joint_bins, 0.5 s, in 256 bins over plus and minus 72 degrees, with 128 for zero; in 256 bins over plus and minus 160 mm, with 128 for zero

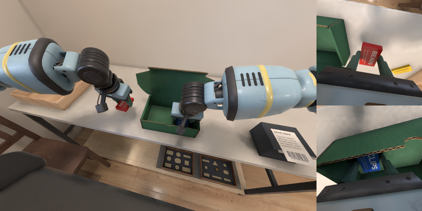R joints 138 16 -114 106 79 -67 91, 518 -32 22, 31 0 -95, -3 100 0, 66. L joints 134 55 -97 123 79 -80 64, 500 234 91, 30 -1 -95, 8 100 1, 49. Torso joints 309. Base. Camera 221 17 428, 65 15 -74, 22 -98 0

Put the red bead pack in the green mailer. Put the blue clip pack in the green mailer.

138 131 137 132 140 120 124 152 128 128 128 128 128 128 128 105 128 128 128 128
